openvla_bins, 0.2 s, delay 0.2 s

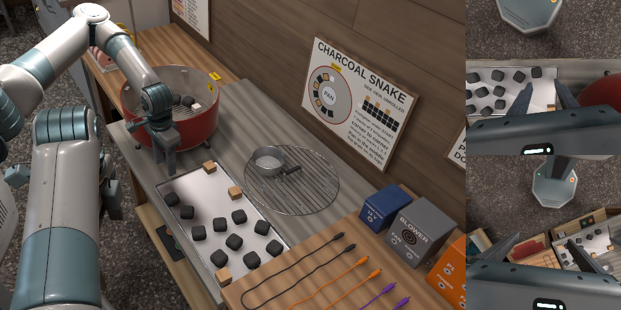R -219 160 675, -3 72 70, -1 -70 72, 128. L -211 33 1215, -4 71 70, -65 -55 52, 57. Base. Camera 1034, 3 -72 -70

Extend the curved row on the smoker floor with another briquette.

128 128 128 128 128 128 255 129 145 142 129 129 130 114 128 128 128
